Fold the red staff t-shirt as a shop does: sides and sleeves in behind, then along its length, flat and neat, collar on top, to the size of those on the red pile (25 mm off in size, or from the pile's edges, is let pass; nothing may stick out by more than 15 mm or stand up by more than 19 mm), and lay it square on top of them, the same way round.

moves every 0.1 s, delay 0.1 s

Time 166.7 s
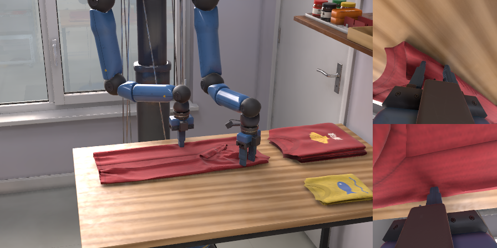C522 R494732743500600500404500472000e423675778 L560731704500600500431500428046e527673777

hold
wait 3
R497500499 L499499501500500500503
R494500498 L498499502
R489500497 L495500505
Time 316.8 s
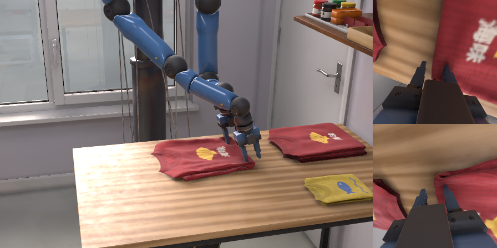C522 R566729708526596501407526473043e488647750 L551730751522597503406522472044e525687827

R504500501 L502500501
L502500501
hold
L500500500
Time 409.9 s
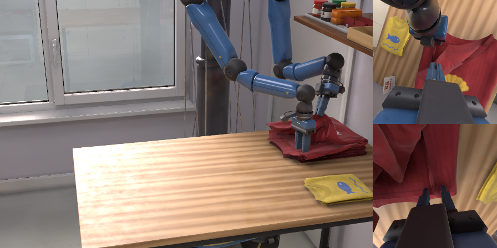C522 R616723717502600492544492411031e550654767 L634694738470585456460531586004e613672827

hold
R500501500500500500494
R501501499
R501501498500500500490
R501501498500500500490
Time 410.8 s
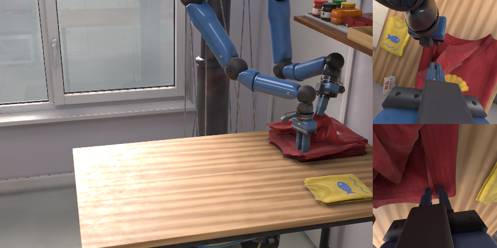C522 R617724716502600492544492411021e551653766 L634694738470585456460531586004e613672828

R501501497
hold
hold
R500501500499500500497
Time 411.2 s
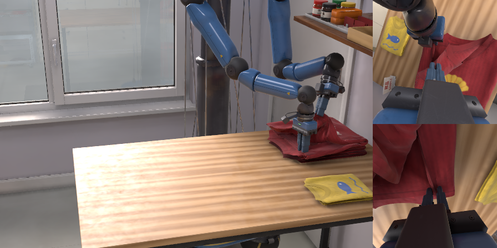C522 R617724716502600493545492411014e552653766 L634694738470585456460531586004e613672828

R500501499499500500508
R500501499500500500494
R500501499500500500494
R501500498500500500494
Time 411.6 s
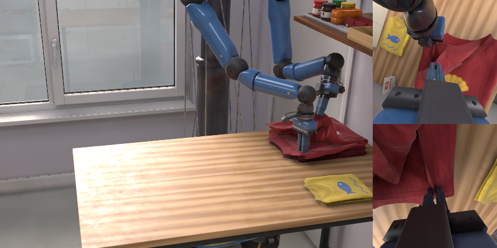C522 R617724716502600492545492411012e551653766 L634694738470585456460531586004e613672828

hold
R500501500500500500495
hold
hold
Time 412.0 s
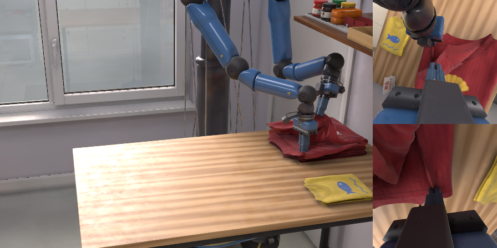C522 R617724715502600492545492411003e552652766 L634694738470585456460531586004e613672828

hold
hold
hold
R499499501
R499498502
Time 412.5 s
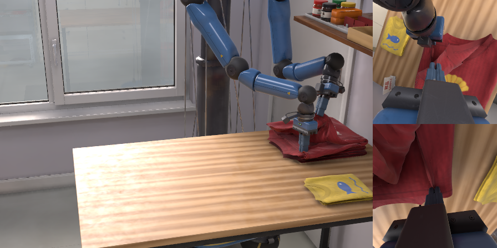C522 R617723715502600492545492411002e552653766 L634694738470585456460531586004e613672828

R499497503
R499496503
R499496504
R499497504
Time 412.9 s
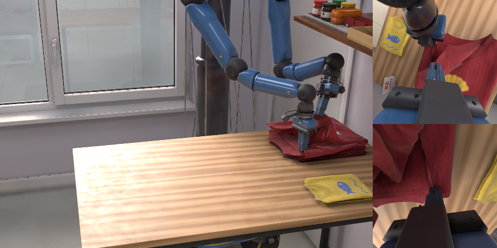C522 R617722716502600492545492411002e551654767 L634694738470585456460531586004e613672828

R499498503
hold
hold
hold
hold
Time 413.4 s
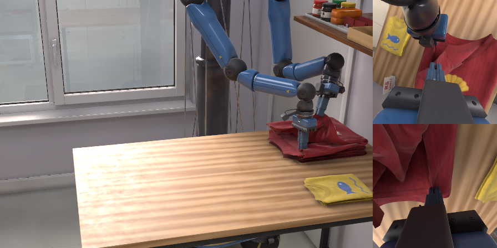C522 R617721717502600492545492411002e550654768 L634694738470585456460531586004e613672828

R499499501
R499499502
R499499504501501500500
R499499505501502500500
R499499506501502500500
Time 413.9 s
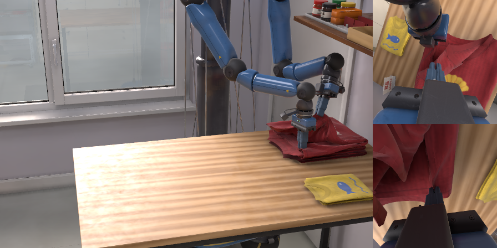C522 R616721718502600493544493410002e550655768 L634694738470585456460531586004e613672828

R499499507501502500500
R499499508501503500500
R499499508501503500500
R498499507501502500500
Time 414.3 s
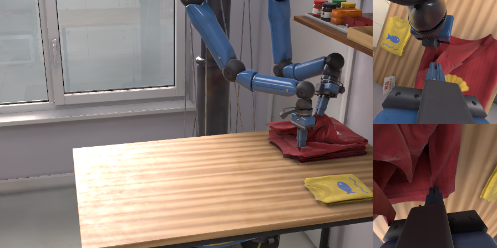C522 R616721721502600494540494409002e549656769 L634694738470585456460531586004e613672828

R499500507501502500500
R499500508502503500500
R499500508502503500500
R499501507502503501500
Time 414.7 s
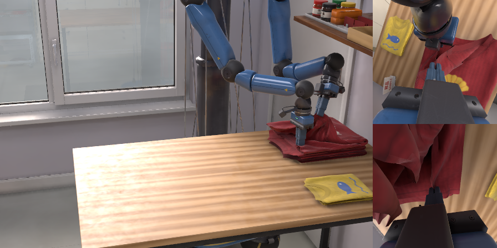C522 R615721725502600496537496407002e548657771 L634694738470585456460531586004e613672828

R499501507502503501500
R499501507501503500500
R499502507501503500500
R499501507502502501500
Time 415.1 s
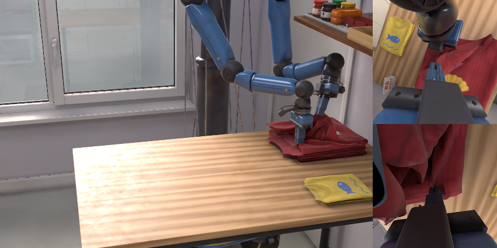C522 R615721728501600498532498405002e548658772 L635694738470585456460531586004e613672828

R500501506502502501500
R500501504
hold
R500500501
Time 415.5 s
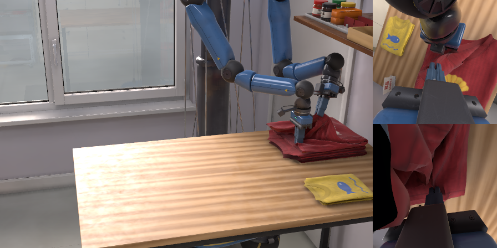C522 R615722730500600500530500405002e548658772 L635694738470585456460531586004e613672828

R500500501
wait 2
R499500501501503500500
R499500502502505500500
R498501502502506501500
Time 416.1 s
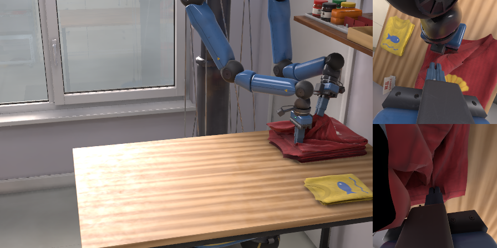C522 R615722730500600501528501404002e547658772 L634694738470585456460531586004e613672828

R498502502502506501514
R499502503
R499501503501502500522
R498500504
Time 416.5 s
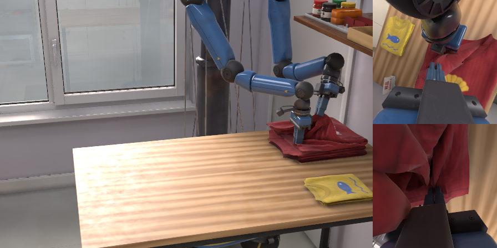C522 R615723731499600503522503402007e548658772 L634694738470585456460531586004e613672828

R499499504500500500500
R499499505
R499498505
R499497504
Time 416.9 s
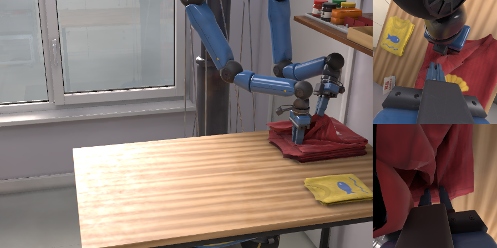C522 R614722733499600503521504402024e547659773 L634694738470585456460531586004e613672828

R499495503
R499492500
R498489497
R498487490499498500500
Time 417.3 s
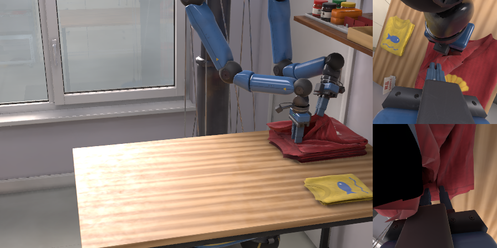C522 R613720734499600504521504402024e546659774 L634694738470585456460531586004e613672828

R498487484498496499500
R499490479498495499500
R499493476498496500500
R500496480
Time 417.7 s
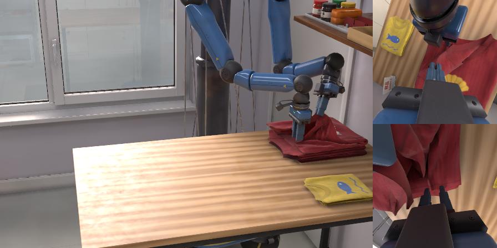C522 R613715726500600501526501404024e546658771 L634694738470585456460531586004e613672828

R500499487
R500500494
hold
hold
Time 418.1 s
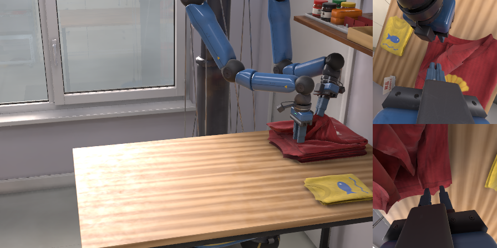C522 R613714721500600500527500404024e548656768 L635694738470585456460531586004e613672828

R499499501
R498499500 L499500499
R497500498500499499500 L499500498
R496499497 L498500498501500499500
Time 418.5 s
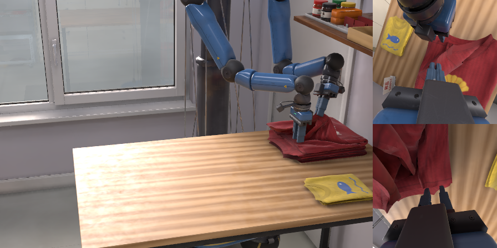C522 R612714721500600500527500404024e548656768 L634694737470585456460531586004e613672828

R494499496 L497501497502500499500
R492499495 L497501496502500498500
R491498494500500499500 L496501495503501498500
R490498494 L495502494503501498500
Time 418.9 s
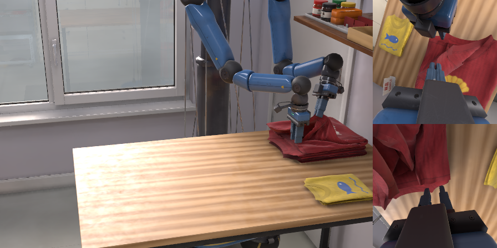C522 R609714719501600500528500404024e546657768 L633695736472587459461529587004e613671826

R488499493500500499500 L494503493503501498500
R487498492 L493504493504501497500
R487498493500499499500 L494504492504501497500
R486499492 L493504492503501498500
